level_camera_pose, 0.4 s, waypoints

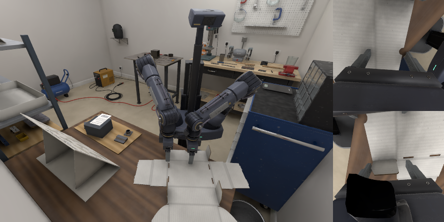R 14 602 549, 0 100 0, -3 0 -100, 90. L 132 624 554, 0 100 3, 3 -3 100, 92. Base. Camera 640, 1 53 85, 100 -1 0
R504651387500600500497500400090 L533656389500600503503497600092 B500500500

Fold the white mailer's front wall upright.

R503646383500600500497500400090 L533659389500600505503495600092
